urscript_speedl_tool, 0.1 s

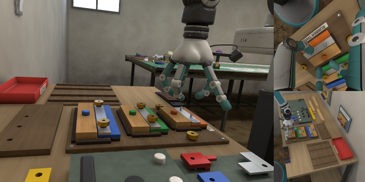R 141 127 512, 0 100 -1, -97 0 -25, 50, tips 0 -33 136, 109 -35 133, 19 26 136, -19 27 136, -111 -36 130. Base. Camera 195, 2 23 97, 100 -8 0

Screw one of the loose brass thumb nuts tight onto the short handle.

speedl(in_tool([0.000, 0.000, 0.000, 0.00, 0.00, 0.00]), a=5)
rq_move(43)
set_thumb([0.000, -0.156, 0.005])
set_index([-0.074, 0.028, 0.036])
set_middle([0.097, 0.130, 0.001])
set_ring([-0.098, 0.132, 0.001])
set_little([0.073, 0.021, 0.038])
set_base([0.000, 0.000, 0.00])
